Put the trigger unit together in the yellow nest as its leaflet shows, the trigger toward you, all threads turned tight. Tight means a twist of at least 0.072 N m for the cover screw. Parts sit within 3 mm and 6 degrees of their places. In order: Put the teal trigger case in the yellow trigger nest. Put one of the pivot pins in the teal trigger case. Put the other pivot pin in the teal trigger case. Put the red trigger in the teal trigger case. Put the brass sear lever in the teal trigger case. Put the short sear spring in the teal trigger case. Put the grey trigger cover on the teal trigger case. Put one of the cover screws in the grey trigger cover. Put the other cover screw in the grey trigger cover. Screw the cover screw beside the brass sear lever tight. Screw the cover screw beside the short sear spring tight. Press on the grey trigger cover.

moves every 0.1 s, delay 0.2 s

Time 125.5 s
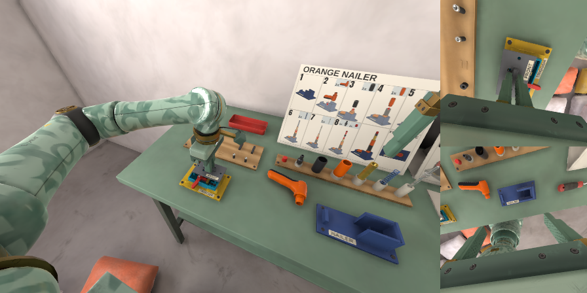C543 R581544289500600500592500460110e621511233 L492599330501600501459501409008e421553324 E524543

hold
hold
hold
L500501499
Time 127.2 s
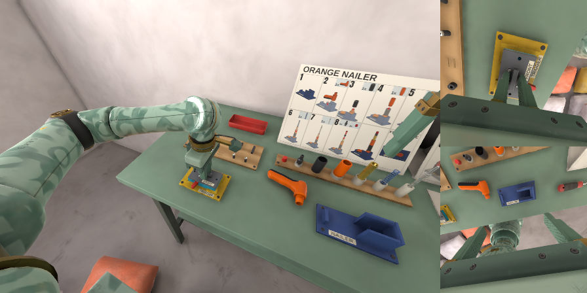C543 R581544289500600500592500460110e621511233 L490603327500600500459500409018e418555322 E524543

L507486504500495500500
L522489512500486500500
L537496520500477500500
L547499526500471500500
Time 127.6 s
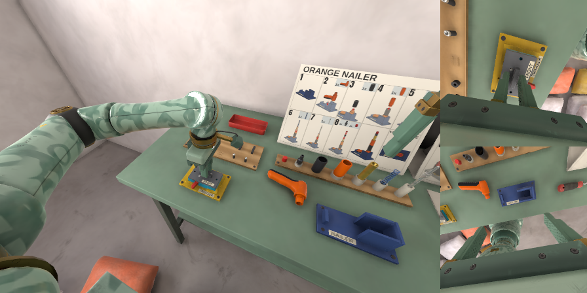C543 R581544289500600500592500460110e621511233 L492599328500600500463500407018e419552323 E524543

L549499527501469500500e551497507
L548498526501470500500
L544499523501473499500
L533499518502479499500
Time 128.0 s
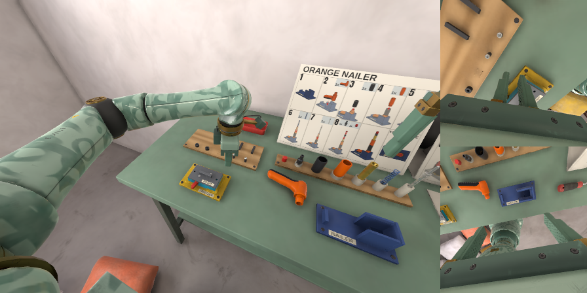C543 R581544289500600500592500460110e621511233 L511598339499600500502500400018e439550327 E524543

L520499511501487499500
L510499506501493499500
L503499502
hold
